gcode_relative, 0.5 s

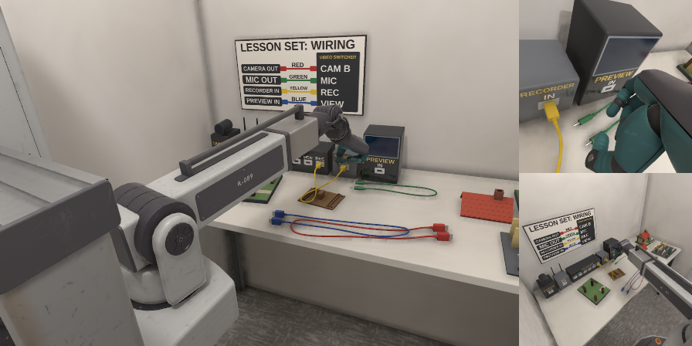R 762 -97 98, 17 21 -96, 74 -67 -2, 9, tips 17 28 104, 18 67 105, 6 36 87, -8 31 78, -18 32 70. Base. Camera -276 -492 596, 73 54 -43, 56 -82 -8

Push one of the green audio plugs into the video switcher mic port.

G91 G1 X-1.4 Y-17.3 Z-3.3 A-3.7 B2.7 C20.3 S8.9
